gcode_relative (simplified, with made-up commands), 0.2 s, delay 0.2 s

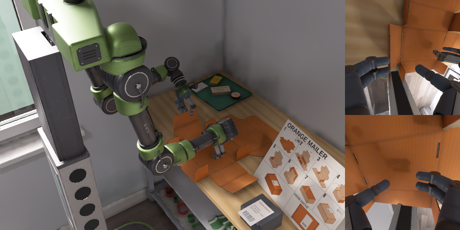R 493 -72 54, 0 20 -98, 0 -98 -20, 49, tips 0 -33 129, 12 34 131, -12 33 131. L 493 122 146, 0 -29 -96, 1 -96 29, 48, tips 0 33 130, 12 -32 131, -12 -32 131. Base. Camera -287 -1188 1296, 37 70 -60, 86 -51 -6

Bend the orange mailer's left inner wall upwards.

T1 G91 G1 X0.8 Y-50.6 Z-4.3 A-1.4 B0.0 C-0.3 S48.0
T2 G91 G1 X1.0 Y-28.7 Z-23.8 A1.1 B-0.3 C0.0 S48.1
T2 M100 (index) 0.0 -1.1 -0.2
